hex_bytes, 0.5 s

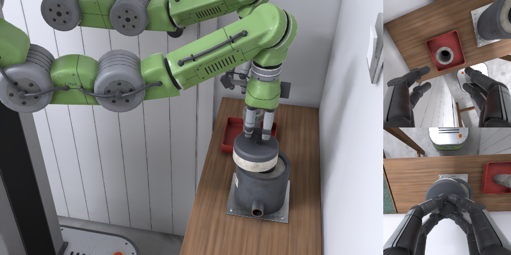R 150 638 817, -1 100 0, 20 1 98, 0, tips 20 -4 146, 18 7 146, -18 5 146, -18 -8 145. L 148 663 1081, 0 100 0, -53 0 -85, 66, tips 19 41 147, 18 -41 147, -18 -41 147, -18 41 147. Base. Camera 867, 0 61 79, 100 -1 0

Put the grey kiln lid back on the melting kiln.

71395B897800800800FFF8008008008008008008008008008008008007FF7FA80280080080078A800800800800800800800800800800800800800800800
